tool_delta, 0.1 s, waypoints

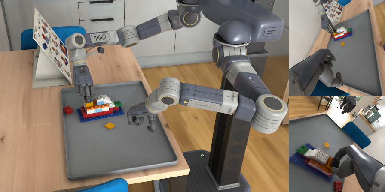R -221 813 1248, 0 100 -1, 36 0 -93, 26, tips 15 27 124, 23 68 125, 6 68 124, -10 43 56, -22 42 51. L 10 765 983, 0 100 0, 76 0 -65, 26, tips 16 -19 106, 16 -75 107, 7 -43 74, -10 -40 66, -21 -40 59. Base. Camera 907, 1 54 84, 100 -2 0

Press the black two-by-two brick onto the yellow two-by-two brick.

R500500515500501502485t503528489i499486496m499487495r500499500l501499500 L499499500500500499499t500500500i500500500m500500499r500500499l499500500 B500500500
